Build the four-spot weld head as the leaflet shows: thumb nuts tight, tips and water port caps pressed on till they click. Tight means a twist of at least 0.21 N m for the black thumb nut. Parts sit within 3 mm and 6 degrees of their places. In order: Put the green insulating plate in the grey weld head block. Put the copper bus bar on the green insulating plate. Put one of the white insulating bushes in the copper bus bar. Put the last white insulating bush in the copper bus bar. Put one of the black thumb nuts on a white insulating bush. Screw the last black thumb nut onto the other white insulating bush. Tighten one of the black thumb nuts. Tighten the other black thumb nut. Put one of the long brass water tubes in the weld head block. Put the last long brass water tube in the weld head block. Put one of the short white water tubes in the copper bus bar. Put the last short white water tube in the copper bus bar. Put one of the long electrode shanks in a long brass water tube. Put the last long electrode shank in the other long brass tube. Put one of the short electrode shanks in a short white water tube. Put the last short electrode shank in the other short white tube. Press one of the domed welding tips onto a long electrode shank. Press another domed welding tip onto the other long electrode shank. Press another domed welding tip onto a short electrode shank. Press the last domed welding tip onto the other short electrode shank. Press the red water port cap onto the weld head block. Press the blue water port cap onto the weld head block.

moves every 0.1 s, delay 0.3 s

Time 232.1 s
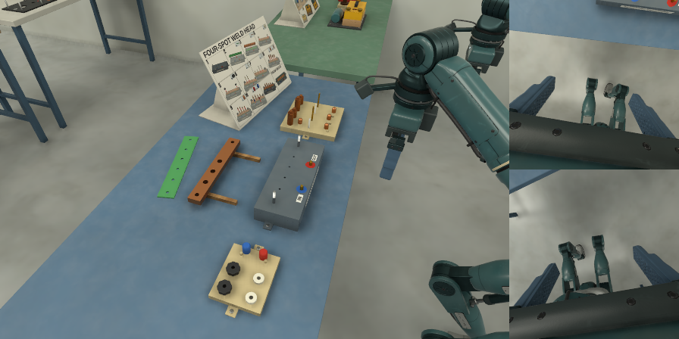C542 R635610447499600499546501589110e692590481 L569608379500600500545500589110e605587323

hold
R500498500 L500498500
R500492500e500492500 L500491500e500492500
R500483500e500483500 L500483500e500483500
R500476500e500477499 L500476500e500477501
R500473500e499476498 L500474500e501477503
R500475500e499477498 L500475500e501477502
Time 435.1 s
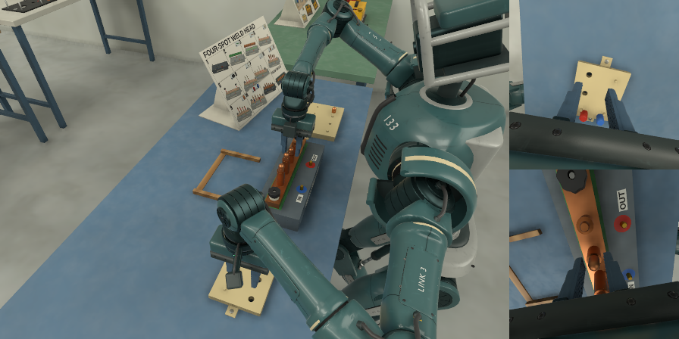C542 R527656441500600499594499465029e559583507 L496655339501600498406501534035e545613285

R520484536500500500504e533494531
R526497546e540501538
R527505549e543509539
R527510549500500499497e545515537
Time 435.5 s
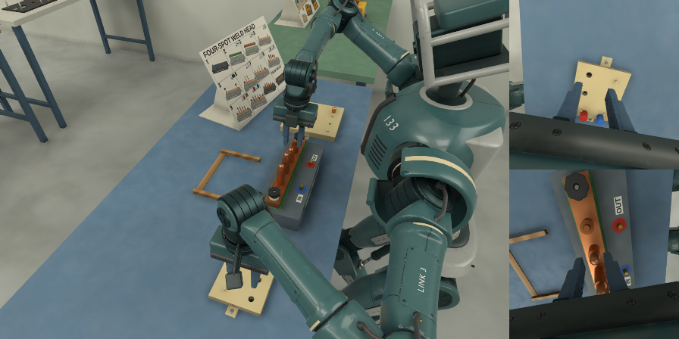C542 R530647446500600499594500465029e568580514 L496655339501600499406501534035e545613285

R527510549
R528510549
R528509549501500500500
R527509549
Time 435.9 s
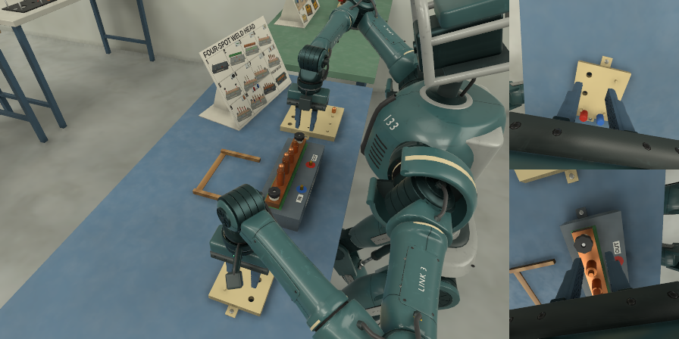C542 R541649467500600498594499465030e587585530 L496655339501600499406501534035e545612285

R527510549
R527510549
R528510549
R527509549
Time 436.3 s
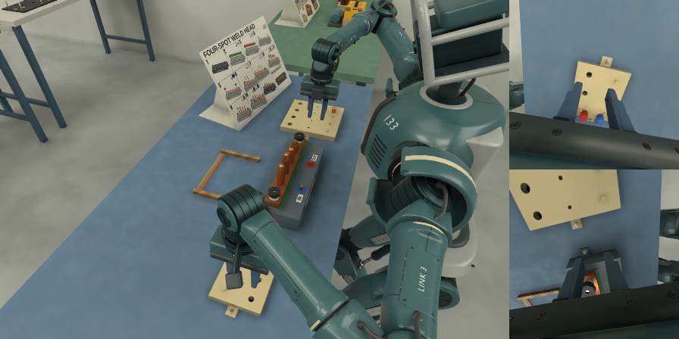C542 R554653489499600498594500465030e611597539 L496655339501600499406501534035e545612285

R527510550
R527509550
R527509548e541530485
R523508541e530524487
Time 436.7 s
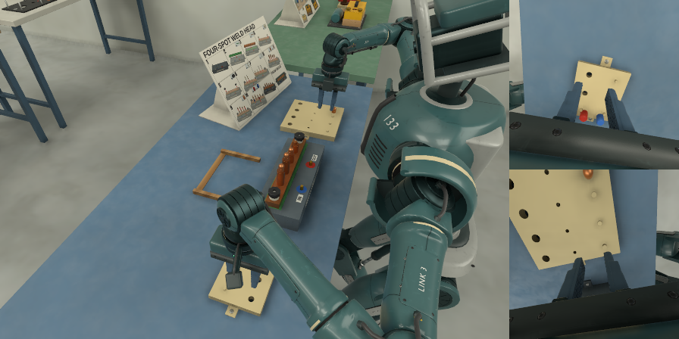C542 R564657507499600498594500465030e635611539 L496655339501600499406501534035e545612285

R516506532
R509503519
hold
hold
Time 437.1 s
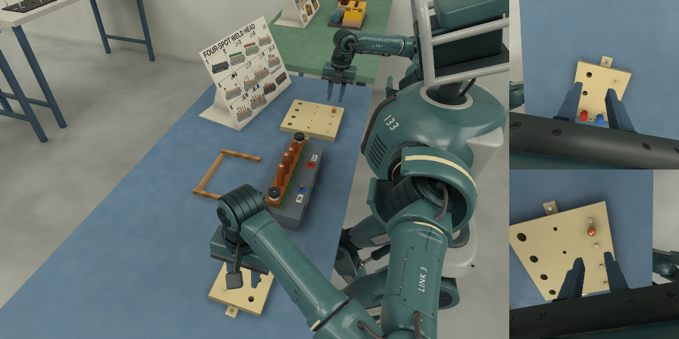C542 R574660525499600499594500465030e649621534 L496655339501600499406501534035e545612285

hold
R500509500
R500519501
R500526501
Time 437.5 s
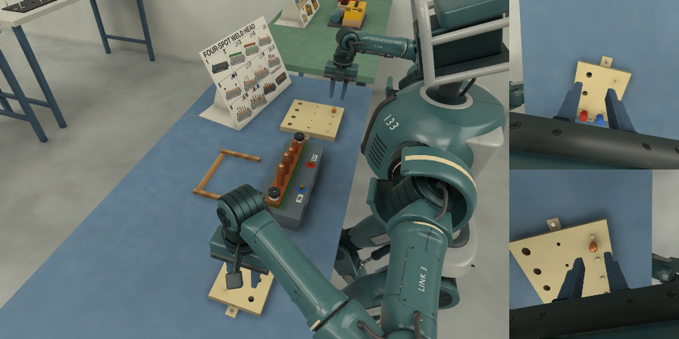C542 R576661528499600499594500465030e649621533 L496655339501600499406501534035e545612285

R499526500
R499523500
R500519500
R500511500
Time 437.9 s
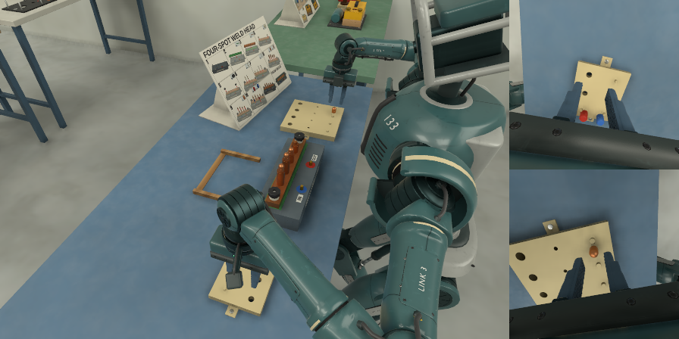C542 R575670528500600499594500465030e651621533 L496655339501600498406501534035e545612285

R500504500
hold
hold
R500500500500500500470
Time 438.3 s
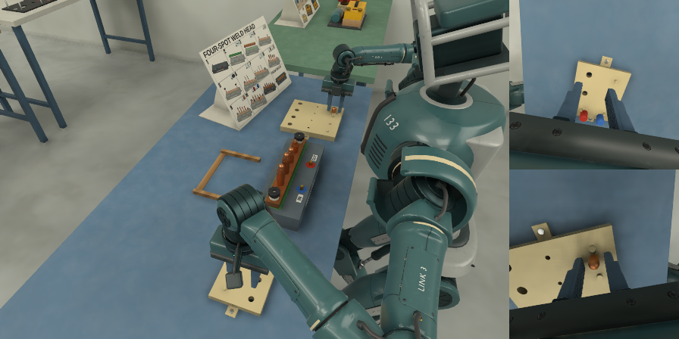C542 R575675528500600499594500465030e651621533 L496655339501600498406501534035e545612285

hold
hold
hold
hold
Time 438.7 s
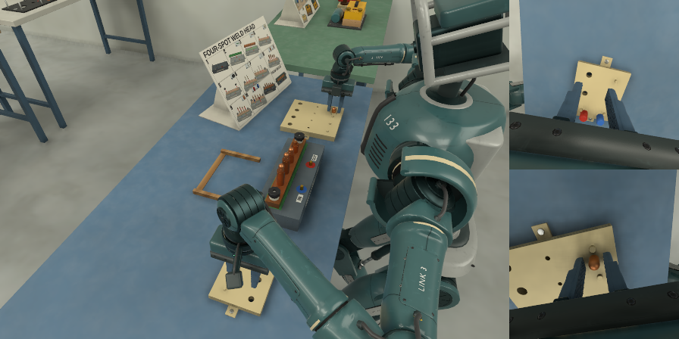C542 R575675528499600499594500465016e651621532 L496655339501600498406501534035e545612285

hold
R500497500
R500492500
R499486499
R498481497
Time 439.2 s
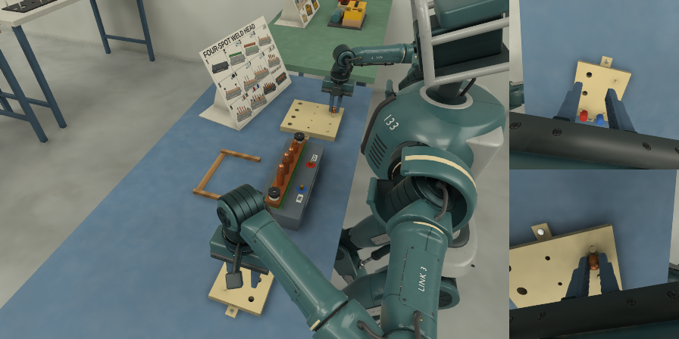C542 R575675528500600499594500465015e651621532 L496655339501600498406501534035e545612285

R492479487
R483480471
R476482459
R473486453
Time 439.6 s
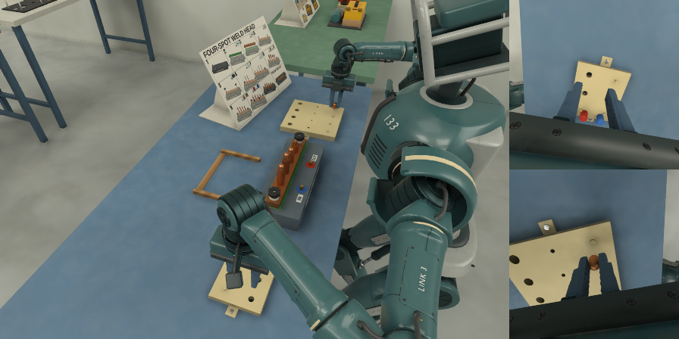C542 R574668526499600499594500465015e649620533 L496655339501600498406501534035e545612285

R472489453
R472490452e447467508
R472489452e443465502
R472489452e441465496
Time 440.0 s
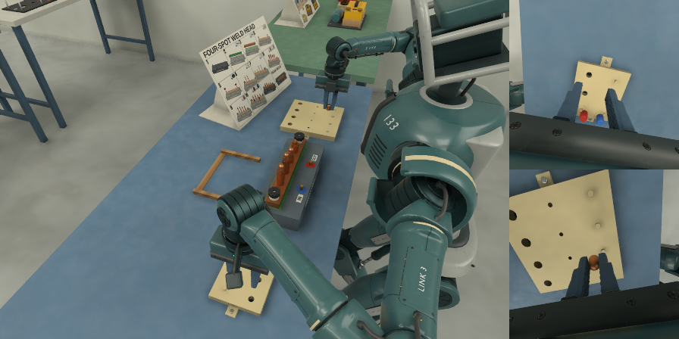C542 R563662508500600500594500465015e632609540 L496655339501600498406501534035e545612285

R472490452e441469491
R471489452e441471485
R471489452e442474479
R471489452e445477475
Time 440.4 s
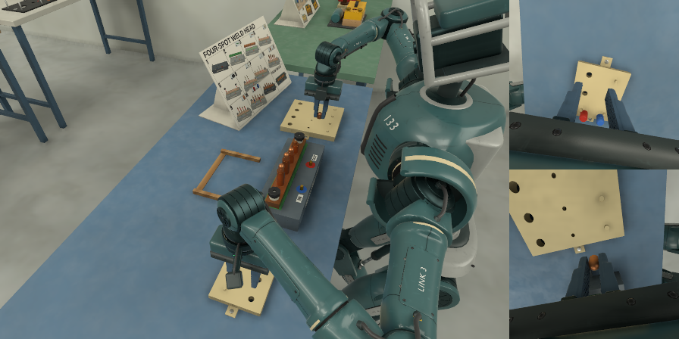C542 R552657488501600500594499465015e607595539 L496655339501600498406501534035e545612285

R471489452e448480471
R471489452e451483467
R474491457e459487468
R479493465e470491474
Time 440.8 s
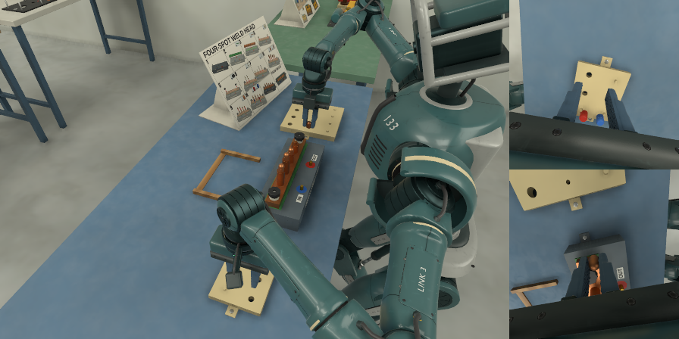C542 R540653468501600500594499465015e584585529 L496655339501600498406501534035e545612285

R486495477e481495482
R494497490e492498492
R498499498e499499499
hold
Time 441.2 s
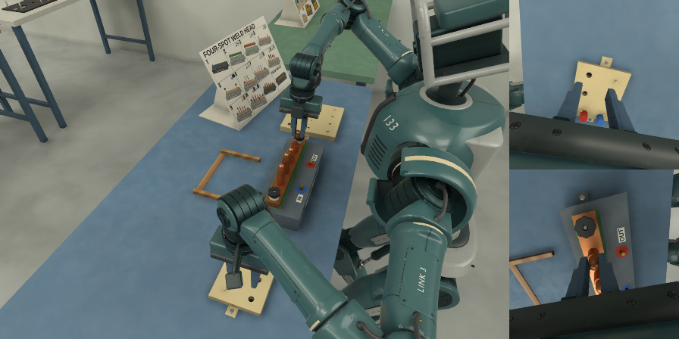C542 R532650453501600499594499465015e570581517 L496655339501600498406501534035e545613285

hold
R500505501
R500509501
R500511501
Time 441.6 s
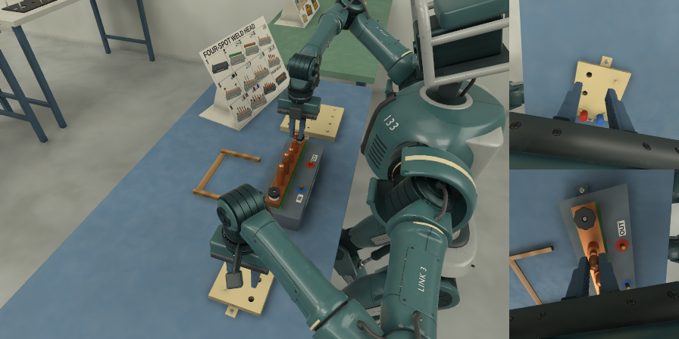C542 R531649453500600499594499465015e569581517 L496655339501600498406501534035e545612285

R500509500
R500508500
R500509500
R500511500
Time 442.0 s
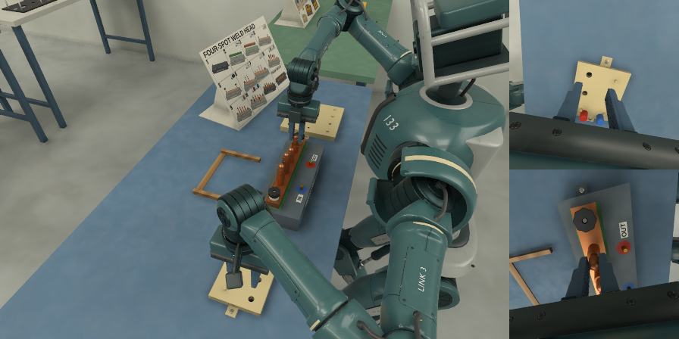C542 R531653453500600499594499465015e568582517 L496655339501600498406501534035e545612285

R500512500
R500510500
hold
hold
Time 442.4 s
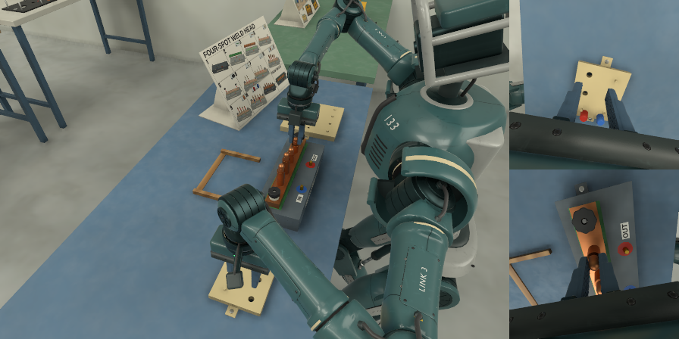C542 R531655453500600499594500465015e568583517 L496655339501600499406501534035e545612285

R500503500
R500500500
R500498500
R500497500
R500497500
R500498500
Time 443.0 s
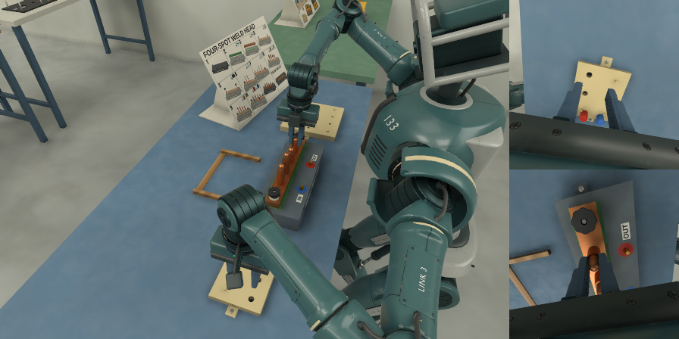C542 R531656453500600499594499465015e568584517 L496655339501600498406501534035e545613285

hold
hold
R500501500
R500503500500500500514
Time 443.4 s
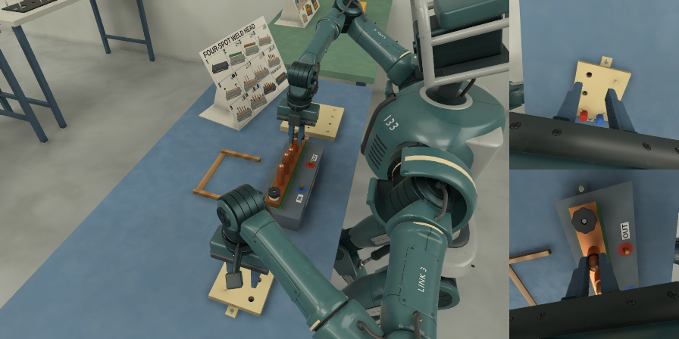C542 R531655453500600499594499465015e568583517 L496655339501600499406501534035e545612285

R500503500500500500513
hold
hold
hold
hold
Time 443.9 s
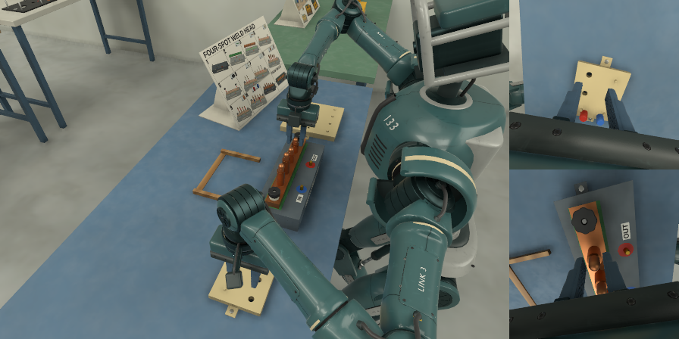C542 R531656453500600499594499465028e568584517 L496655339501600498406501534035e545612285

R501487501 L504503511
R502474504 L508506523
R506471518 L512509534
R512478533e533496522 L515510541
R517489544e541504529 L516511544501500500500e474487516
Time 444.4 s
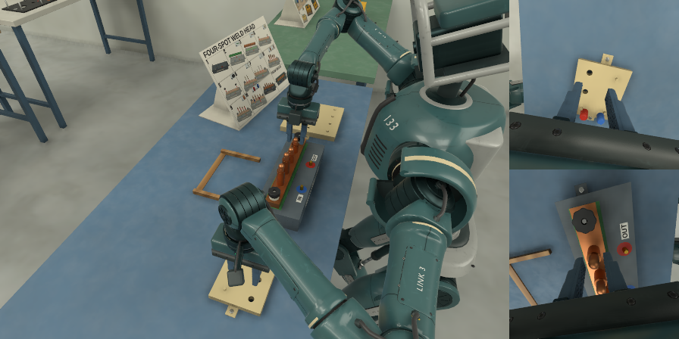C542 R532651453500600499594499465028e570582518 L497656344501600498406501534035e543612286

R519498548e543512530 L515511543
R519503549e544517528 L512509535
R518504549e545518524 L510507526
R518504549e545520520 L505504514
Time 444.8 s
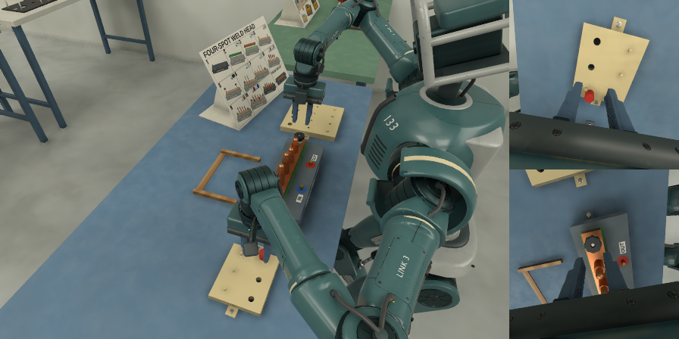C542 R539645472500600499594500465028e585583529 L504661363500600499406501534035e532607292

R519504549e546522517 L502501505
R519503549e545523513
R519503549e544522509
R518503550
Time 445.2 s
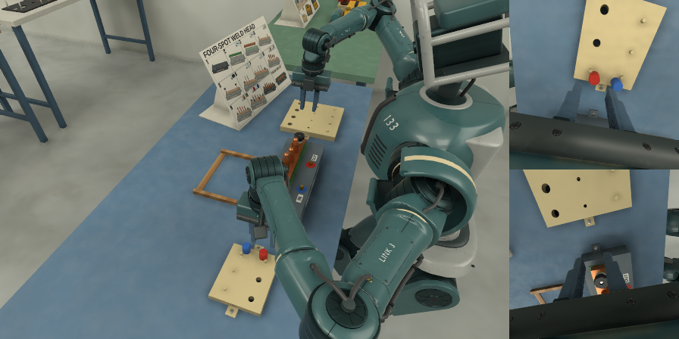C542 R545646490500600498594500465028e605592538 L506662368500600499406501534035e527605297

R518503550
R518503549
R518503547
R515503540
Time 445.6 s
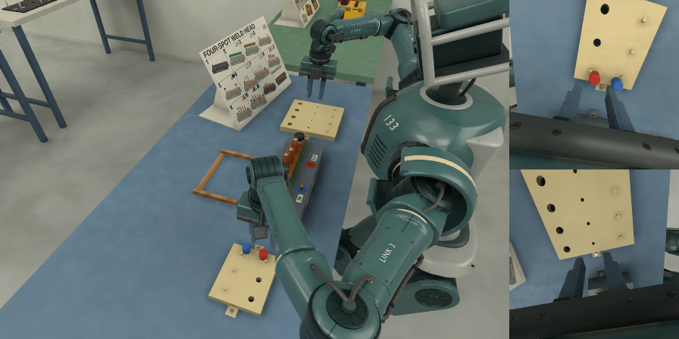C542 R553648511499600499594500465028e623602540 L506662368500600499406501534035e527605296

R511502530
R506501516
R502500506
hold
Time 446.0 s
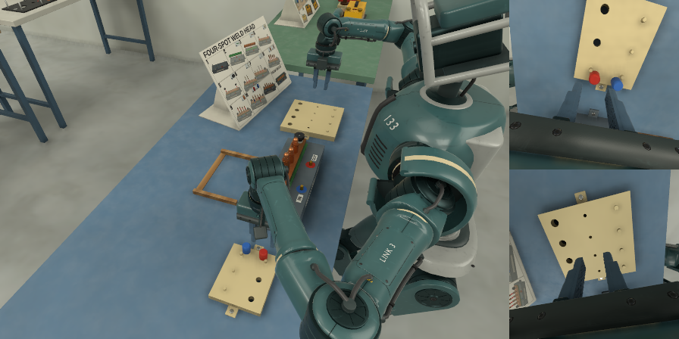C542 R559649527499600499594500465028e633609539 L506662368500600499406501534035e527605296

hold
L499514500
L499528500
L500532500
